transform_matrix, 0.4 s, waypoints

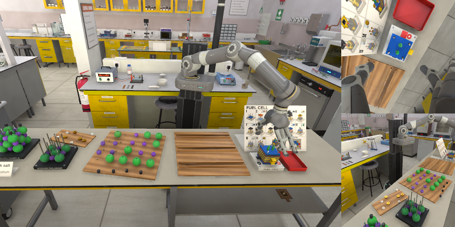R 586 510 179, 0 0 -100, 81 58 0, 124, tips 0 -76 176, 30 125 157, 0 71 178, -30 125 157. Base. Camera 1491 170 775, -85 -19 -49, -23 97 3
matrix: -0.579 0.815 -0.002 0.586 0.815 0.579 0.003 0.510 0.004 0.000 -1.000 0.179; gripper: 0.124; thumb: 0.000 -0.076 0.176; index: 0.030 0.125 0.157; middle: 0.000 0.071 0.178; ring: -0.030 0.125 0.157
base: 0.000 0.000 0.000

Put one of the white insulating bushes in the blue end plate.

matrix: -0.648 0.761 -0.003 0.592 0.761 0.648 0.002 0.505 0.004 -0.001 -1.000 0.183; gripper: 0.097; thumb: 0.000 -0.065 0.176; middle: 0.000 0.052 0.178; ring: -0.030 0.124 0.157
base: 0.000 0.000 0.001
